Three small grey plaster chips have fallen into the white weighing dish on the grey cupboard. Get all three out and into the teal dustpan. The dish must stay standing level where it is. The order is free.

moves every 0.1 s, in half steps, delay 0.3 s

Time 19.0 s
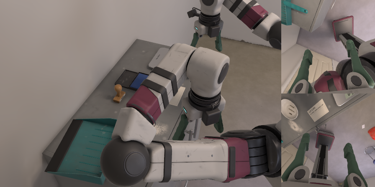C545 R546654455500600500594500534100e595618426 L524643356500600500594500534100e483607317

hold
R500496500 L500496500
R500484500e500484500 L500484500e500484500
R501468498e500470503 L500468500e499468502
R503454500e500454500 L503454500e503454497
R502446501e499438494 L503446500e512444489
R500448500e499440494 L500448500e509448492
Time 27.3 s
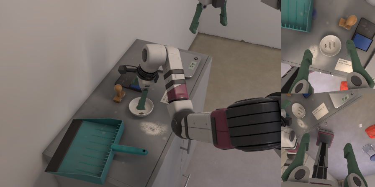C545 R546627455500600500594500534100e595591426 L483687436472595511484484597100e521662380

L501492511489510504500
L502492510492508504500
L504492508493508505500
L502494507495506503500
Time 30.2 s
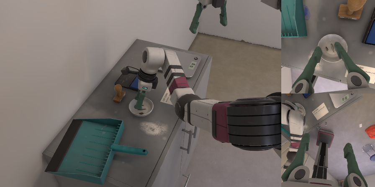C545 R546627455500600500594500534100e595591426 L484701439473596491502510599034e525655390

L502510501500502500500
hold
L500500500500500500500
hold
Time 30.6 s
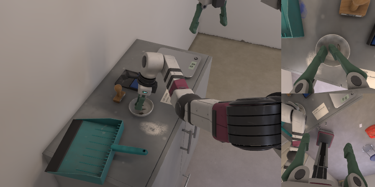C545 R546627455500600500594500534100e595591426 L483706439473596490503511599006e525655390

hold
L500500500
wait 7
L503502500503500500500
L503506500506502499500
L503508500506502499500
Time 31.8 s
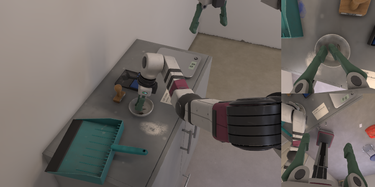C545 R546627455500600500594500534100e595591426 L483707439473596490503512599006e525654390

L503508500506502499500
hold
hold
hold
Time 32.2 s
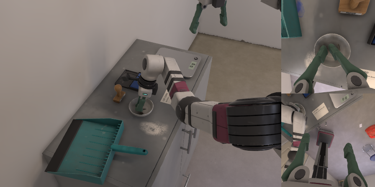C545 R546627455500600500594500534100e595591426 L484708439474596493504509600006e525656388

L500502500
L502504501
L502506501
hold
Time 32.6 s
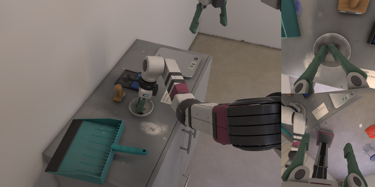C545 R546627455500600500594500534100e595591426 L484709439474596494505507600006e525657387

hold
L498504499
hold
hold
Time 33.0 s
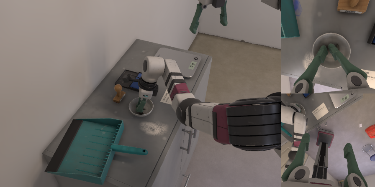C545 R546627455500600500594500534100e595591426 L484709439474596494505507600006e525657388

L500504500
L500506503
L499506504
L501508506500500500500
hold
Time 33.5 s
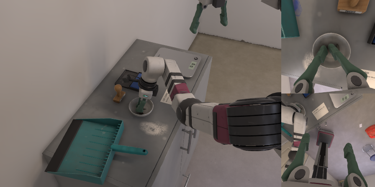C545 R546627455500600500594500534100e595591426 L484710439474596495505507600005e525657388

L500508503
hold
hold
hold
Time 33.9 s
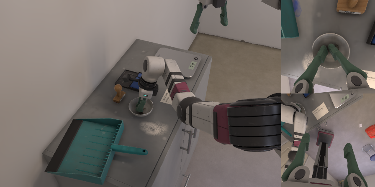C545 R546627454500600500594500534100e595591426 L484710440473596495504507600005e526656388

hold
hold
hold
hold
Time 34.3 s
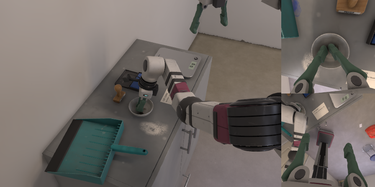C545 R546627454500600500594500534100e595591426 L484710440473596495504507600005e525656388

hold
hold
hold
hold
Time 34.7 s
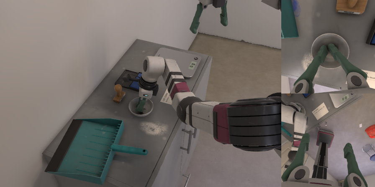C545 R546627454500600500594500533100e595591426 L484710440473596495505507600005e526656389

L500506500
hold
hold
hold
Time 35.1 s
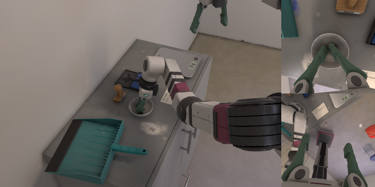C545 R546627454500600500594500533100e595591426 L484710440473596495505507600005e526656389

hold
hold
hold
L499508502507502501500
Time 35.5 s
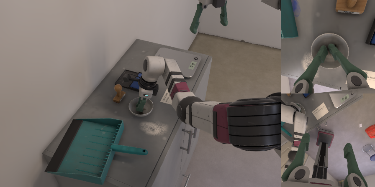C545 R546627454500600500594500534100e595591426 L484710440473596495504507600005e526656389

L500508503514504499500
L502510501517506498500
L500508500517504498500
L500506500
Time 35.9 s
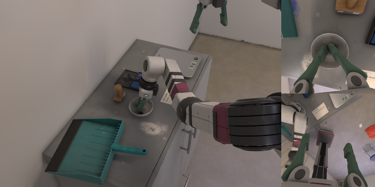C545 R546627455500600500594500534100e595591426 L484710440473596497505504600005e526657388

L500506500
L500506503
L502504501496500499500
L502504501493500499500
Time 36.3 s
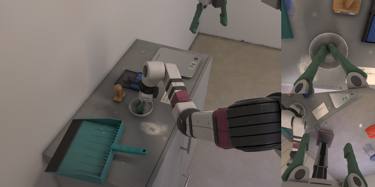C545 R546627454500600500594500534100e595591426 L485710441474596508508493599006e526662382

L500502500492498501500
L500502500
hold
hold
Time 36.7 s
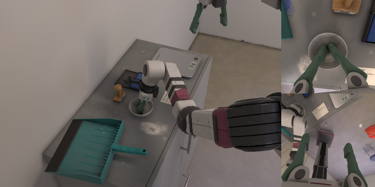C545 R546627455500600500594500534100e595591426 L485710441475597506508496600005e526661384

hold
hold
L500504500499500486500
L501504498496500471500
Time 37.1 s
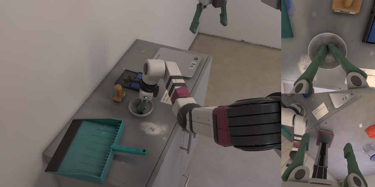C545 R546627455500600500594500534100e595591426 L485711441474597504507498600005e526660385

L501504498495500465500
L500504500497500469500
L500502500498500480500
hold
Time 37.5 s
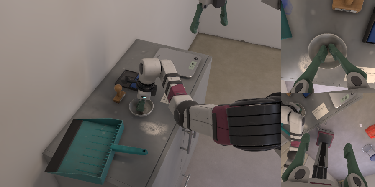C545 R546627454500600500594500534100e595591426 L485711441485599502507499600005e522657387

hold
hold
hold
L500500500500500500495
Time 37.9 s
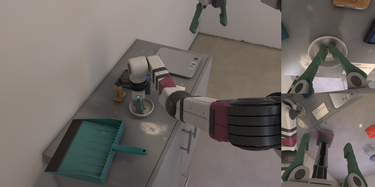C545 R546627455500600500594500534100e595591426 L485711441500600500507500600005e517651390

hold
hold
hold
hold
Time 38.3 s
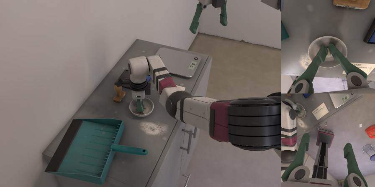C545 R546627455500600500594500534100e595591426 L485711441500600500507500600006e517651389

hold
L500500500
hold
hold
